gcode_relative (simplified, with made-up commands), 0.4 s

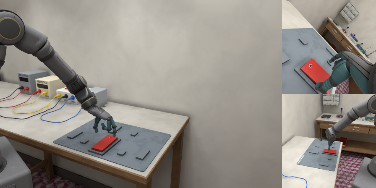R 467 -50 58, 4 -1 -100, 37 -93 2, 48, tips 14 -2 103, 13 81 104, 5 37 63. Base. Camera 31 -692 447, 67 68 -28, 72 -70 2

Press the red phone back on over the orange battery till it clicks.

G91 G1 X-0.9 Y0.4 Z49.8 A-0.8 B-6.9 C0.1 S48.1
M100 (thumb) -2.1 0.6 -0.3
